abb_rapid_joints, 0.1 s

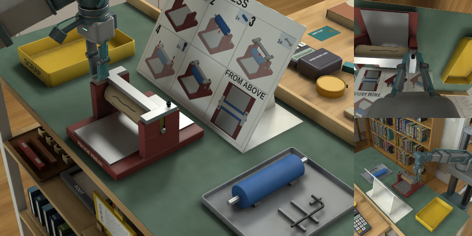R joints 14 109 79 79 0 -109 -20, 616 -137 145, 0 0 -100, -11 99 0, 16. Torso joints 541. Base. Camera 70 -1090 832, 50 62 -60, 78 -62 0
MoveAbsJ [13.6,109.1,78.7,78.7,0.0,-109.3,-20.2], vmax, fine, tool0;
g_MoveTo 16.0;
Set_torso [541.4];
Set_base [0.0,0.0,0.0];

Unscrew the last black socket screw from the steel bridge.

MoveAbsJ [13.7,109.1,78.6,78.7,0.1,-109.3,17.2], vmax, fine, tool0;
Set_base [0.1,0.0,0.0];
